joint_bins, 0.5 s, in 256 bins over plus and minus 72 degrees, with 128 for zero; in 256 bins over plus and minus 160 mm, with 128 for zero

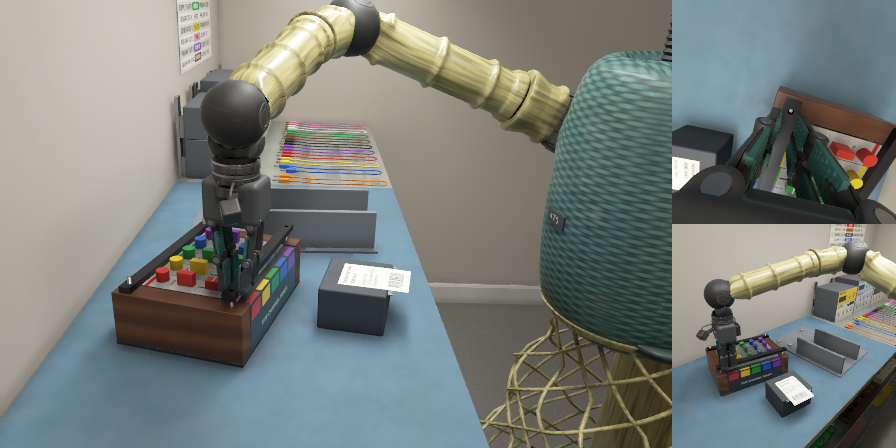R joints 112 8 70 84 -66 -77 -1, 756 170 130, 0 0 -100, 94 -33 0, 17. Torso joints 572. Base. Camera 708 902 511, -11 -92 -38, -99 10 4

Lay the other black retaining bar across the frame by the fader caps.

126 128 128 128 126 129 129 0 128 128 128 128
